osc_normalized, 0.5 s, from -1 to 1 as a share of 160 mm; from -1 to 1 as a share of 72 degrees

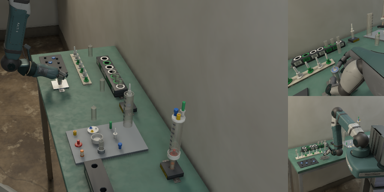R 292 -406 55, 75 -30 -59, -37 -93 0, 17, tips 17 24 106, 17 69 108, 6 43 74. Base. Camera -1209 -820 980, 83 2 -56, 6 -100 6

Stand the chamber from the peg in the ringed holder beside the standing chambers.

[-0.004, 0.002, -0.177, -0.006, -0.017, -0.006, 0.81, 0.000, 0.020, 0.003, 0.001, -0.024, 0.000, -0.001, 0.000, 0.012, 0.000, 0.000, 0.000]
